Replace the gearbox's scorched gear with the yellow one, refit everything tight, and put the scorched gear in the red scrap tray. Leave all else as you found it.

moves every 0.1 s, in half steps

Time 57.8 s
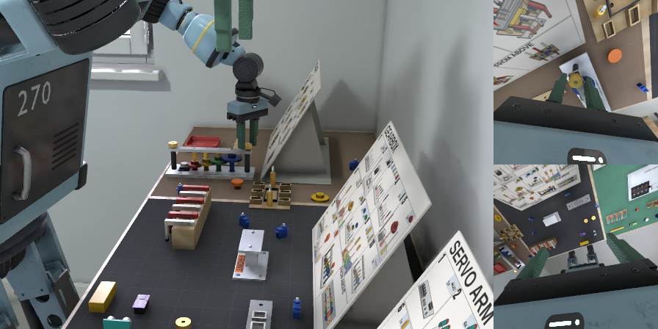C520 R498529462500600500477500403110e460508404 L502625627500600500428500430033e439528637

L500500500500608500500
L500500500500608500500
L500500500499606502500
L500500500499606502500
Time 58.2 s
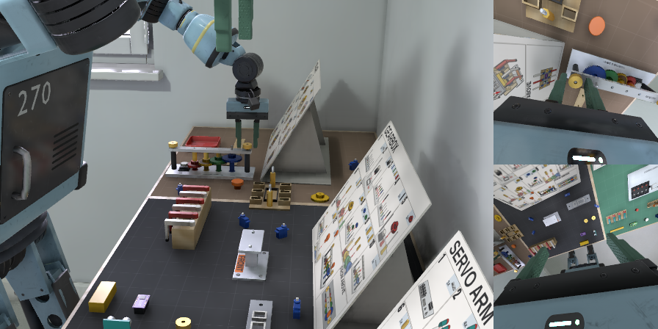C520 R498529462500600500477500403110e460508404 L502625627500600500401500514033e439528637

L500500500498606499500
L500500500498606499500
L500500500500598500500
L500500500500562500500
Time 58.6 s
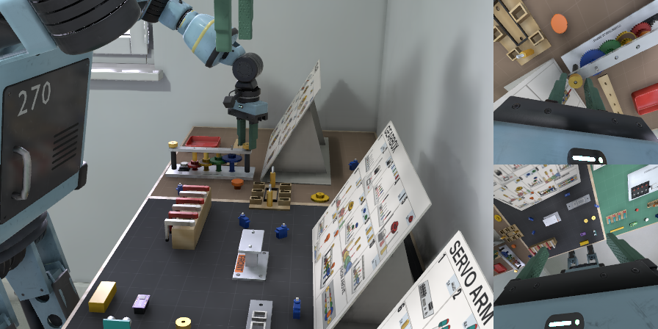C520 R498529462500600500477500403110e460508404 L502625627500600500440500580033e439527637

hold
hold
hold
L502500501500500500479
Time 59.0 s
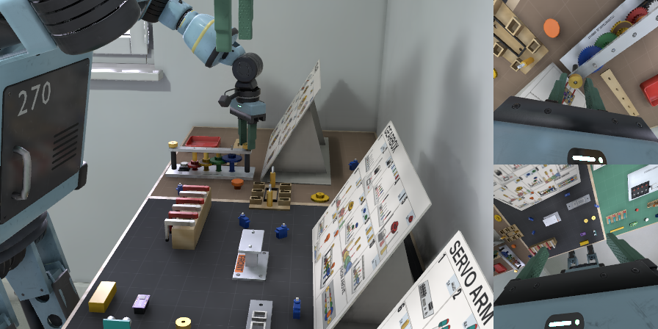C520 R498529462500600500477500403110e460508404 L502625627500600500448500585033e439527637

hold
hold
hold
L500500500500476500500
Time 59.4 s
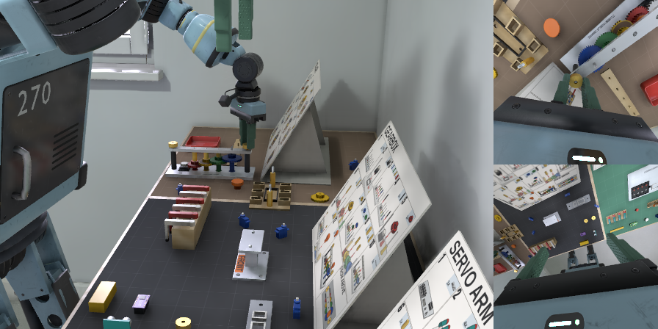C520 R498529462500600500477500403110e460508404 L503625627500600500446500584023e439527637

L500500500500434500500
L500500500500406500500
L500500500500398500500
L500500500502396501500
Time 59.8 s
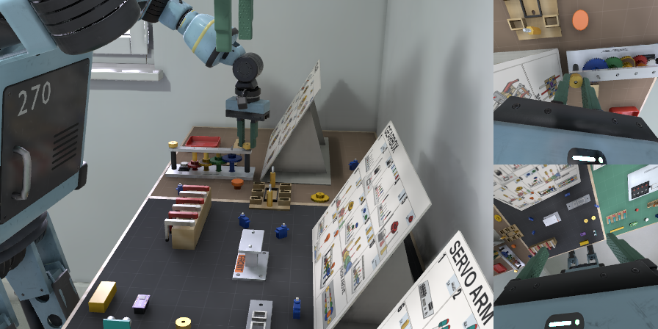C520 R498529462500600500477500403110e460508404 L503625627500600500405500530023e439527637

L500500500502396501500
L500500500500396500500
L500500500502396501500
L500500500502398501500
